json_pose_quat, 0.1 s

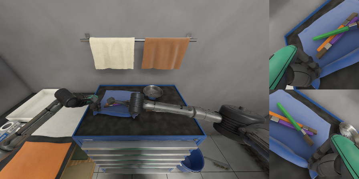R 435 17 149, 1 9 -100, 100 -8 1, 0, tips 14 39 125, 19 50 125, 4 50 125, -12 47 122, -28 49 110. L 459 223 146, -1 -9 -100, -99 10 0, 0, tips 16 -45 124, 24 -50 125, 4 -52 126, -12 -46 122, -27 -49 109. Base. Head 0 36. Camera 100 0 579, 79 0 -61, 0 -100 0
{"right": {"position": [0.435, 0.017, 0.149], "rotation": [0.029, -0.735, -0.676, -0.036], "gripper": 0.000, "thumb": [0.014, 0.039, 0.125], "index": [0.019, 0.050, 0.125], "middle": [0.004, 0.050, 0.125], "ring": [-0.012, 0.047, 0.122], "little": [-0.028, 0.049, 0.110]}, "left": {"position": [0.459, 0.223, 0.146], "rotation": [0.033, 0.670, -0.741, 0.029], "gripper": 0.000, "thumb": [0.016, -0.045, 0.124], "index": [0.024, -0.050, 0.125], "middle": [0.004, -0.052, 0.126], "ring": [-0.012, -0.046, 0.122], "little": [-0.027, -0.049, 0.109]}, "base": [0.000, 0.000, 0.000], "head": [-0.001, 0.629]}

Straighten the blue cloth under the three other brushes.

{"right": {"position": [0.430, 0.018, 0.142], "rotation": [0.030, -0.735, -0.676, -0.035], "thumb": [0.017, 0.065, 0.115], "index": [0.019, 0.037, 0.120], "middle": [0.005, 0.044, 0.123], "ring": [-0.012, 0.048, 0.122], "little": [-0.028, 0.050, 0.109]}, "left": {"position": [0.455, 0.224, 0.140], "gripper": 0.001, "thumb": [0.017, -0.063, 0.115], "index": [0.020, -0.038, 0.120], "middle": [0.005, -0.046, 0.122], "ring": [-0.012, -0.047, 0.122]}, "head": [-0.003, 0.629]}
